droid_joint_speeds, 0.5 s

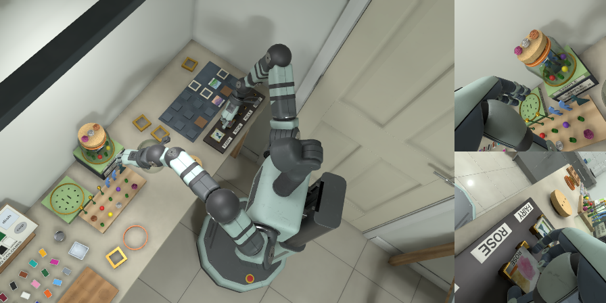R joints 149 45 -43 120 -26 -31 -121, 293 -369 20, -1 0 -100, 30 95 0, 36, tips 13 6 94, 13 73 94, 5 37 62, -8 34 54. L joints 152 -5 32 93 29 -22 7, 561 37 267, 0 0 -100, -100 0 0, 81, tips 13 10 103, 18 -89 104, 3 -89 105, -11 -90 102. Torso joints 703. Base. Camera 278 449 1526, -1 -41 -91, -95 -28 14

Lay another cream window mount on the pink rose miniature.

[0.02, 0.05, 0.18, -0.44, 0.04, -0.37, 0.26, 0.55, 0.000, 0.000, 0.000, 0.000, 0.000, 0.000, 0.000, 0.000, 0.000, 0.000, 0.000, 0.000, 0.00, 0.00, 0.00, -0.01, 0.00, -0.01, 0.00, 0.00, 0.000, 0.000, 0.000, 0.000, 0.000, 0.000, 0.000, 0.000, 0.000, 0.000, 0.000, 0.000, -0.001, 0.000, 0.000, 0.000]
